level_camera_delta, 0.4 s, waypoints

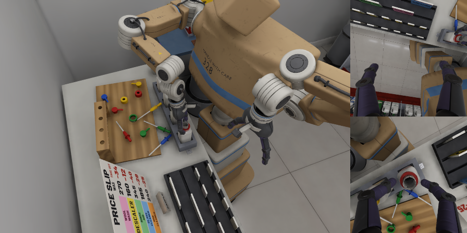R 41 889 567, 21 98 -5, -17 -1 -98, 52, tips 0 -34 146, 0 34 147. L 219 670 364, 0 100 0, -57 0 82, 126, tips 0 75 146, 0 -74 147. Base. Camera 1876, 0 83 56, 100 0 0

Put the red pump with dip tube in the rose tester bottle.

R460451501502510502493t500501500i500498500 L500500500500500500500 B500500500
